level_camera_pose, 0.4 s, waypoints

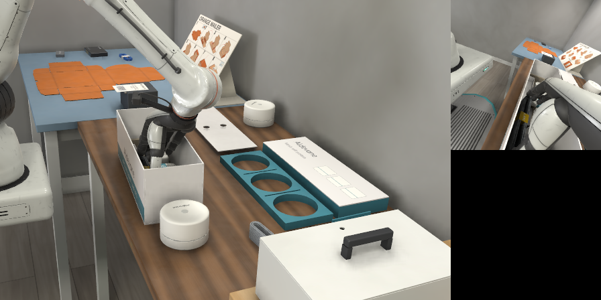R -163 569 1152, -25 96 -7, -26 0 97, 136, tips 21 -21 173, 30 153 175, 6 150 177, -17 147 173, -40 145 147. Base. Camera 655, 2 41 91, 100 -5 0
R459642538475596493474500597136t500500500i500500500m500500500r500500500l500500500 B500500500

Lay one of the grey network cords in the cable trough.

R460645538475597493474500597136t502514504i499493502
